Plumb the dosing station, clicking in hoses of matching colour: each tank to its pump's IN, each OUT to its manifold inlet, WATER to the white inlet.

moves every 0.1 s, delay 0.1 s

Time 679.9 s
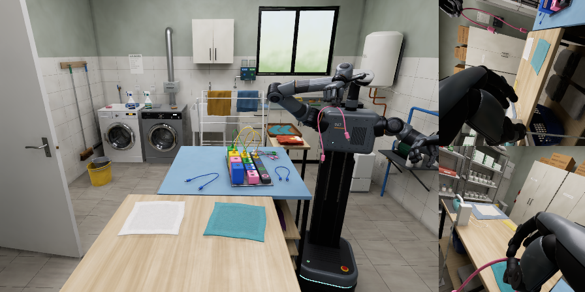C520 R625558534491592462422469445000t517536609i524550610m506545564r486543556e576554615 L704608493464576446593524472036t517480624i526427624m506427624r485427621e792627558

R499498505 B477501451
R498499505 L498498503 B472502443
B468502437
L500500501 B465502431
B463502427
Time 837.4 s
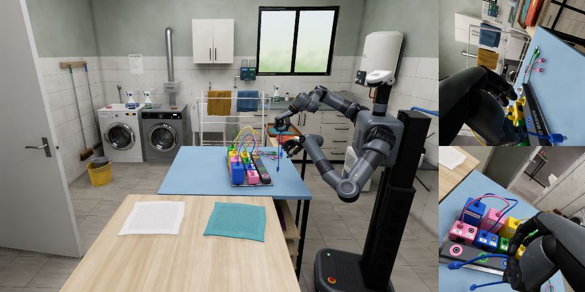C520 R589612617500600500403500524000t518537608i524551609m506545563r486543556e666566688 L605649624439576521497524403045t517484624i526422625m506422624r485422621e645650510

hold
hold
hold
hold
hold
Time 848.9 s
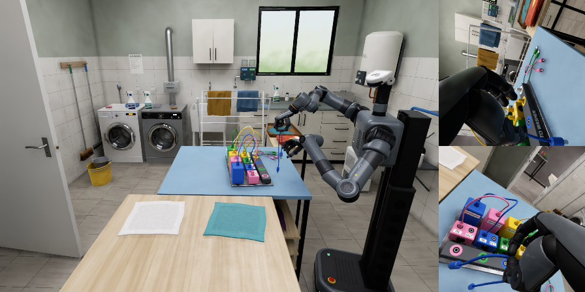C520 R589612617500600500403500524000t518537608i524551609m506545563r486543556e666566688 L605649624439576521497524403045t517484624i526422625m506422624r485422621e645650510

hold
hold
hold
hold
hold
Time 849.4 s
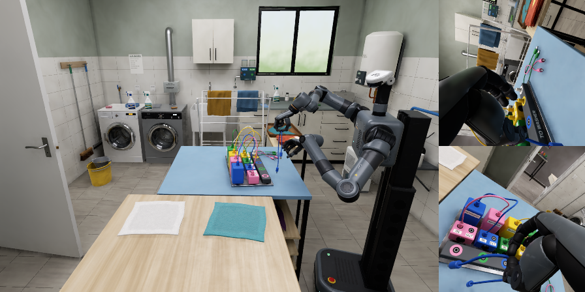C520 R589612617500600500403500524000t518537608i524551609m506545563r486543556e666566688 L605649624439576521497524403045t517484624i526422625m506422624r485422621e645650510

hold
hold
hold
hold
hold
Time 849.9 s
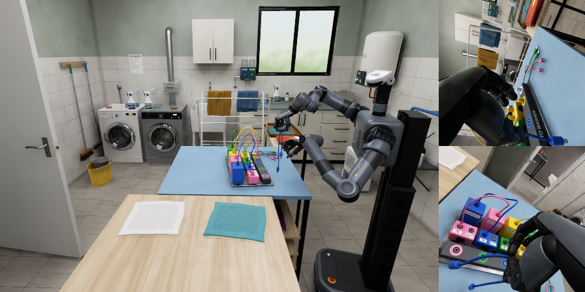C520 R589612617500600500403500524000t518537608i524551609m506545563r486543556e666566688 L605649624439576521497524403045t517484624i526422625m506422624r485422621e645650510

L497515496499504503500
L493529491497508507500e507493478
L491535489497509508500e507489475
L490534489497509507500
L487528492497507506500
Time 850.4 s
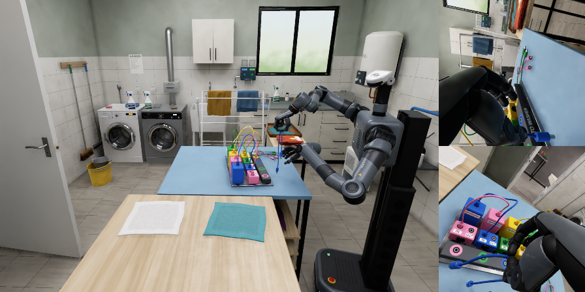C520 R589612617500600500403500524000t518537608i524551609m506545563r486543556e666566688 L602661621435571525484519403045t517484624i526422625m506422624r485422621e647647503

L484521496498505504500t500497500i500502500m500502500r500503500
L481513500t500496500m500501500
L480507502500501501500t501489499i500505500m500503500r500505500
L483502502t500496500m500504500e490494504
L489500501t500496500i500505500m500505500r500505500e492494502
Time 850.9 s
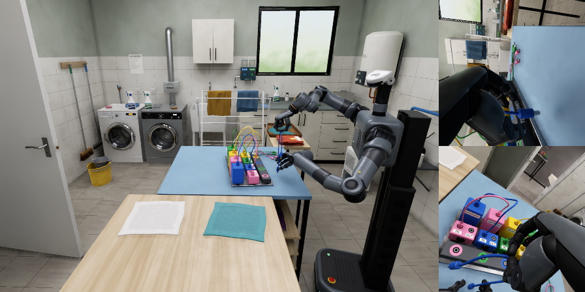C520 R589612617500600500403500524000t518537608i524551609m506545563r486543556e666566688 L593670620433569528476516404036t517477623i526426625m506424624r485426621e645643500

L495499501i500504500m500505500
L499499500t500499500i500501500m500500501
L500499500t501490498i500505499m500502500
Lt500499500i500501500m500502500
Lt500494499i500504500m500503499
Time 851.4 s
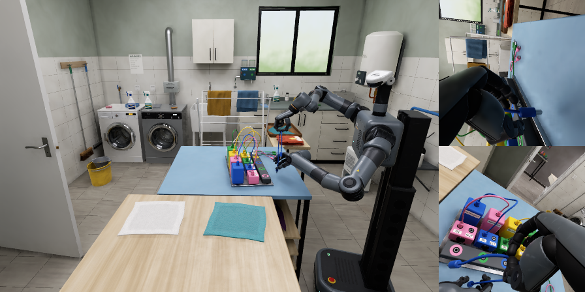C520 R589612617500600500403500524000t518537608i524551609m506545563r486543556e666566688 L590670620433569528476516404025t518472623i525432624m506429625r485430621e643641501

Lt499505501i500499501m500501500
hold
hold
Lt500502500
hold
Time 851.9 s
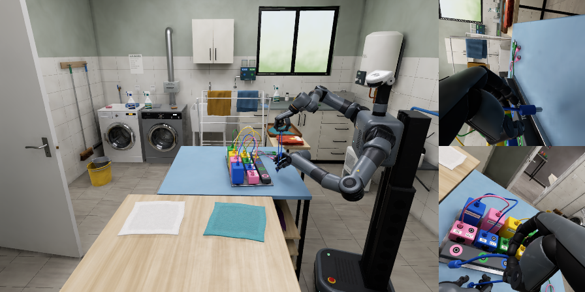C520 R589612617500600500403500524000t518537608i524551609m506545563r486543556e666566688 L590670620433569528476516404028t517475624i525431625m506431625r485430621e643641501

hold
hold
L499501500t500499500i500501500r500501500
L498501501t500497500i500504500m500503500r500502500
Lt500495500i499506500m500505500r500505500
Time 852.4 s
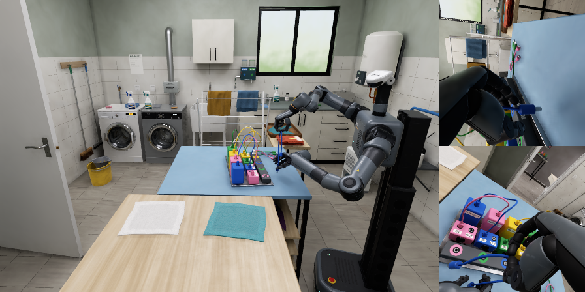C520 R589612617500600500403500524000t518537608i524551609m506545563r486543556e666566688 L590670620433569528476516404028t517475623i525432625m506431625r485431621e643641501

L500500500i499506500m500505500
Lt500496500i499506500m500505500r500505500
Lt500496500i499507499m500505500r500505500
Li499507499m500505500r500505500
Lt500496500i499506500m500505500r500505500
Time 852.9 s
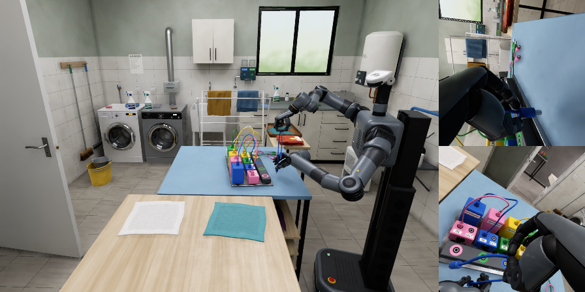C520 R589612617500600500403500524000t518537608i524551609m506545563r486543556e666566688 L590670620433569528476516404012t517469623i525442625m506438625r486438621e643642501

Lt500496500i500504500m500505500r500505500
Lt500496500i500504500m500505500r500505500
Lt500496500m500505500r500505500
Lt500495500i500505500m500505500r500505500
Lt500495500i499506499m500506500r500505500
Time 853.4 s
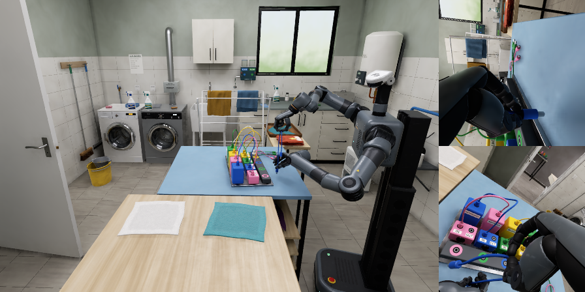C520 R589612617500600500403500524000t518537608i524551609m506545563r486543556e666566688 L590670620433569528476516404002t517465624i524447625m506446625r487446621e643641501

Lt500493500m500506500r500505500
Lt500496499i500503499m500501499r500505500
Lt501487496i499508497m500502498
Lt502480493i499513495m500504498
hold
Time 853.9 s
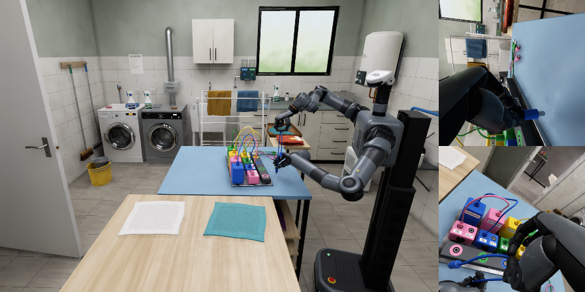C520 R589612617500600500403500524000t518537608i524551609m506545563r486543556e666566688 L590670620433569528476516404000t517464625i524449625m506451624r487452621e643641501

Lt501486496i499508497m500502500
Lt501488497i499507498
hold
hold
hold
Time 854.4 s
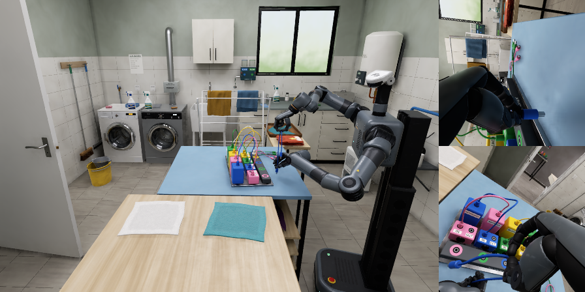C520 R589612617500600500403500524000t518537608i524551609m506545563r486543556e666566688 L590670620433569528476516404000t516463625i524448625m506453624r487453621e643641501

R500496500500499500500t502515492 L499494501500499500500
R498491499500497501500t501514492i499486490 L497487502501498499500
R493484500501495502500t501514493i499487491 L492478506501496498500
R487481502501493503500t501513493 L486472509502494497500
R479483503501492503500e499496496 L478472512503492497500e485499520
